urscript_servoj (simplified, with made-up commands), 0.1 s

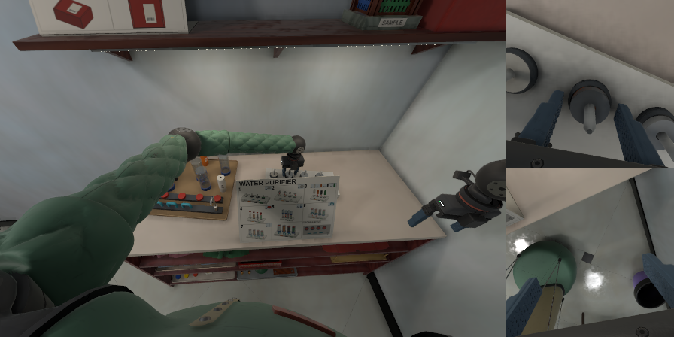R joints 101 99 -112 138 -100 84 -140, 438 -500 316, 0 0 -100, 0 -100 0, 110. L joints 70 10 -98 72 73 -74 78, 816 -119 63, 1 1 -100, 22 -98 0, 56. Torso joints 861. Base. Head 7 47. Camera 141 2 820, 67 8 -74, 12 -99 -1
right: servoj([1.7702, 1.7295, -1.9568, 2.4052, -1.7389, 1.4654, -2.4506])
right: rq_move(0)
left: servoj([1.2295, 0.1813, -1.7047, 1.2635, 1.2826, -1.2843, 1.3701])
left: rq_move(125)
set_torso([0.861])
set_base([0.000, 0.000, 0.0000])
set_head([0.1191, 0.8213])

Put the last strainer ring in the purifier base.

left: servoj([1.2358, 0.1858, -1.7004, 1.2746, 1.2852, -1.2925, 1.3737])
